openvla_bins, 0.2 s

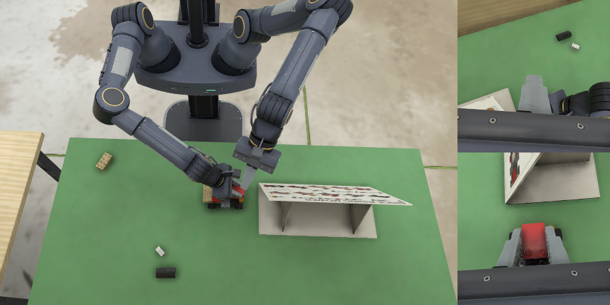R 32 130 1195, 55 37 75, -1 90 -43, 31. L 45 84 918, -28 82 49, -90 -41 16, 0. Base. Camera 1214, 3 -44 -90

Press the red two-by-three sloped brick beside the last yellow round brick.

127 129 131 128 128 127 0 128 128 128 128 128 128 0 128 128 128
